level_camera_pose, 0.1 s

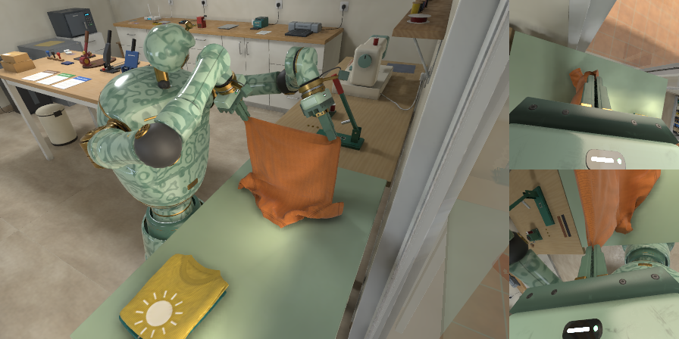R -46 398 827, 34 89 31, -45 44 -77, 2. L 194 399 687, 39 82 -41, -49 -19 -85, 3. Base. Camera 1492, -2 59 81, 100 4 0
R488600457534589531455544423002 L549600422539582459451481415003 B500500500

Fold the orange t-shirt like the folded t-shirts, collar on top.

R486592453536588531455545423000 L546592418542579455451477416000
